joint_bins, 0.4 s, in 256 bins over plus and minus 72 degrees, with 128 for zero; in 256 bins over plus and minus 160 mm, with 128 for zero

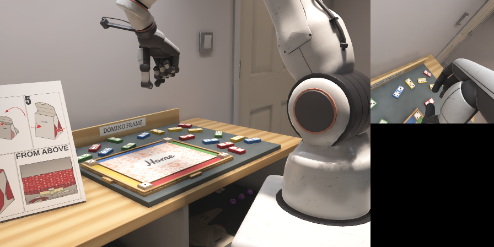R joints 25 23 87 -59 69 64, 603 -377 201, 1 0 -100, 0 -100 0, 17, tips 24 40 155, 25 94 156, 9 62 105, -14 57 94, -30 55 84. Torso joints 523. Base. Camera 50 648 372, 39 -89 -24, -92 -40 -2

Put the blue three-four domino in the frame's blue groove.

128 128 128 128 128 128 31 128 128 128 128 128 128 128 128 128 128 128 128 128 128 128 98 128 128 128
